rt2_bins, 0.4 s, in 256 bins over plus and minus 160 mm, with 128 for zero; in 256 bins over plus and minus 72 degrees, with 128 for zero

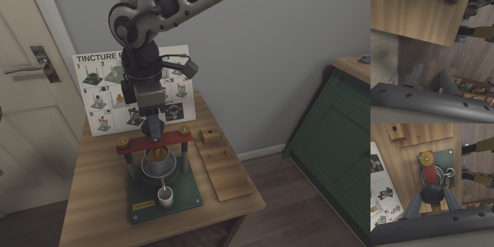R 430 -27 1035, 0 0 -100, -100 -6 0, 51. L 370 284 1017, -1 0 -100, -100 0 1, 44. Base. Camera 120 -21 1317, 71 -19 -68, -26 -97 0

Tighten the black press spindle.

0 129 128 128 128 128 122 102 128 128 128 128 128 128 153 128 128 128
